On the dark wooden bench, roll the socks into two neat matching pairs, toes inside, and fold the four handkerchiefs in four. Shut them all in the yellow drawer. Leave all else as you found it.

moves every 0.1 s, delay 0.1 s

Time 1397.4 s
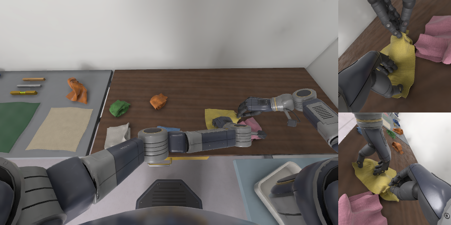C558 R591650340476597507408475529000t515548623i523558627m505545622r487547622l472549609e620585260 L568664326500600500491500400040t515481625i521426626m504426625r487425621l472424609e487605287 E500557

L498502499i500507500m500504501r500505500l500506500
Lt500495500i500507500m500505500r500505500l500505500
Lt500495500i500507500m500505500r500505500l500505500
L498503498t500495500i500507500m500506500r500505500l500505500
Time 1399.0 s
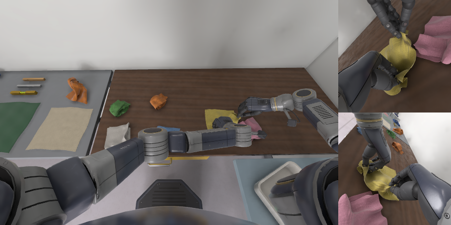C558 R591650341476597507408475529000t515548623i523558627m505545622r487547622l472549609e620585260 L568664326500600500491500400000t514463625i521449626m504450625r487452622l472450609e488605287 E500557

L498504500t507457476i497525488m501510494
hold
hold
Lm501511494
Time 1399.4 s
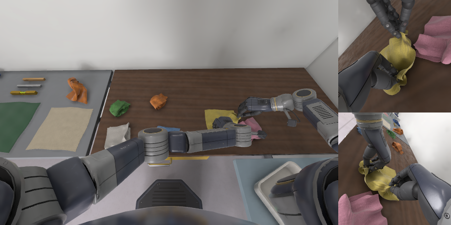C558 R591650341476597507408475529000t515548623i523558627m505545622r487547622l472549609e620585260 L569664326500600500491500400000t513460624i522449626m503449625r487453622l472451609e488605287 E500557

hold
hold
Lt509459477
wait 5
L497504499
hold
hold
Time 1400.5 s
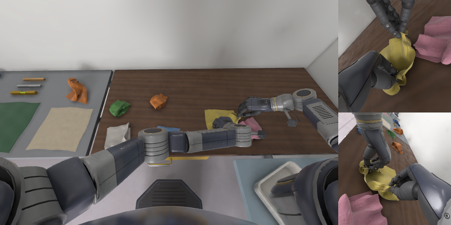C558 R591650341476597507408475529000t515548623i523558627m505545622r487547622l472549609e620585260 L569664326500600500491500400000t512459624i522450626m501449625r487453622l472451609e488605287 E500557

hold
L497503499
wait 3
L497504499
hold
hold
L496501499
L496499499
L496495500501501500500
L495491500
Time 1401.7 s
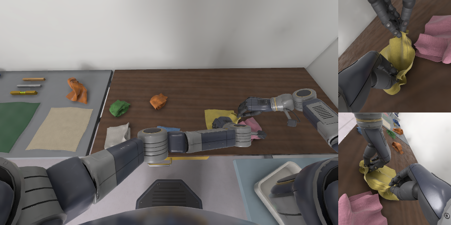C558 R591650341476597507408475529000t515548623i523558627m505545622r487547622l472549609e620585260 L568664325500600500491500400000t512458624i522450626m501449625r487453622l472451609e486605287 E500557

L495488499500501500500t509460477
L496487499500502500500
L496488500500502500500
L496489499500502501500m504512494
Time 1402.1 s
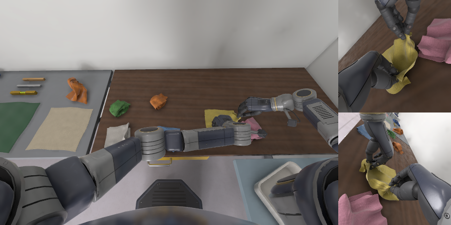C558 R591650340476597507408475529000t515548623i523558627m505545622r487547622l472549609e620585260 L566659326500600500488500401000t512458624i522450626m501449625r487453622l472451609e484606289 E500557

L497491499
L498493499
hold
hold
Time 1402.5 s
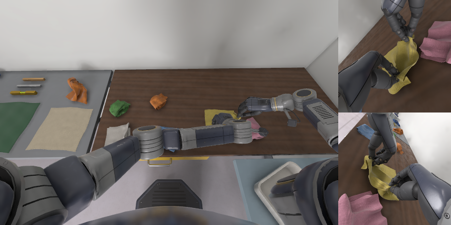C558 R591650340476597507408475529000t515548623i523558627m505545622r487547622l472549609e620585260 L565656325499600500487500401000t513458624i522450625m508447626r487453622l472451609e483606289 E500557

L499499499
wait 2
R499496499501501500500 L497496499501502499500
R498494499 L496493499501503499500
R497492499500502499500 L494491499501503500500
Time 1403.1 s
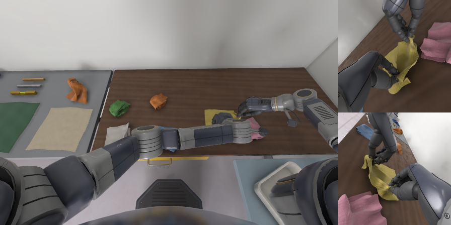C558 R591649340476597508408474530000t515548623i523558627m505545622r487547622l472549609e621585259 L565655325500600501485501401000t513458624i522450625m508447626r487453622l472451609e481607290 E500557

R497492499 L494490499501503500500
R498492499500502500500 L494490500501503500500
R498491499 L494490500502504499500
R497490499500502500500 L494489500502505499500
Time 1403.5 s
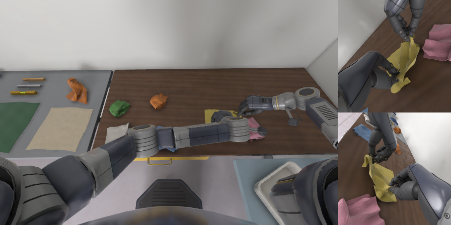C558 R590646340477597509409475532000t515548623i523558627m505545622r487547622l472549609e622583257 L563650326501600503479503402000t512458624i522450625m508447626r487453622l472451609e478608291 E500557

R497490500500502500500 L493488500501504499500
R496489500500503500500 L492487500501505500500
R496488499500503500500e503493497 L491487501502506500500
R495487499500503500500e503492497 L490486502502506499500
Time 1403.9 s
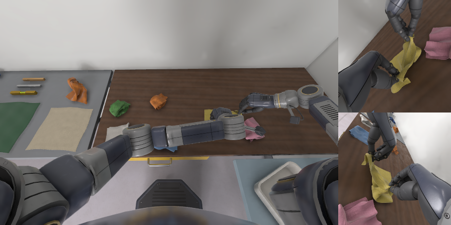C558 R589641341477597509410475536000t515548623i523558627m505545622r487547622l472549609e623581255 L560645327502600505472505404000t512458624i522451625m509447626r487453622l472451609e473609292 E500557

R495487500500503500500e502494497 L490484502502506499500
R494486501501503500500e502494497 L490483502502506499500
R494485501501504500500 L489483502502507499500
R494485500500504500500 L488482503502508499500e485499507
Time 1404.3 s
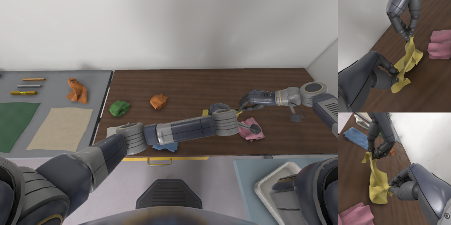C558 R587636341478597511412475541000t515548623i523558627m505545622r487547622l472549609e624578253 L556638328504600508462509408000t512458624i522451625m509446627r487453622l472451609e467610294 E500557

R494484501500504500500 L488482504502507499500e485499508
R492483502500504500500 L487481505503507499500
R492483502500504500500 L486481506503507499500
R491483503500504500500 L486481507502506499500
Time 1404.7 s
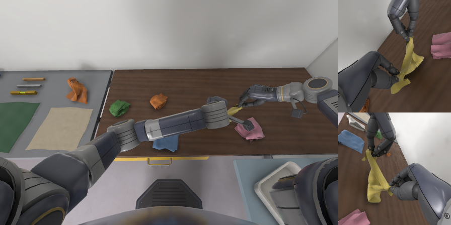C558 R584628342478597512415475546000t515548623i523558627m505545622r487547622l472549609e625575251 L551630331506599511453513413000t512458624i522451625m509446627r487453622l472451609e460610297 E500557

R491483504500504500500 L486481509502506499500
R490483505500504500500e502488503 L485481510502507499500
R490484506501504500500e502487504 L485481511502507498500
R490484506501504499500 L485482512502506498500
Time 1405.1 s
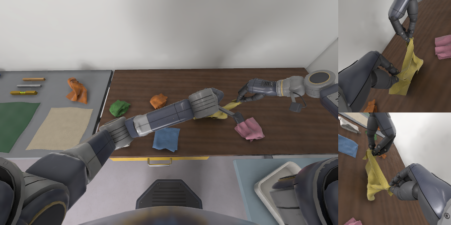C558 R580621345479597513418475551000t515548623i523558627m505545622r487547622l472549609e626570252 L545622335510599513444517419000t512458624i522451625m509446627r487453622l472451609e454609299 E500557

R491484506500504499500 L485483512502506499500
R492484506500504500500 L486483512502506499500
R492485506500503500500 L487484512502505499500
R493486506501503500500 L488485512501504499500
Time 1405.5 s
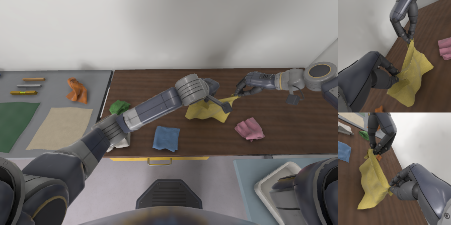C558 R576615348480597514420475555000t515548623i523558627m505545622r487547622l472549609e626565254 L540615341513598515438520424000t511457624i522451625m509446627r487453622l472451609e449608300 E500557

R494486506501503500500 L489486512501503499500
R494487506500503499500 L489487511501503499500
R494488506500503499500 L490488511501502499500
R495489506e499489507 L490489511501502499500e493492506
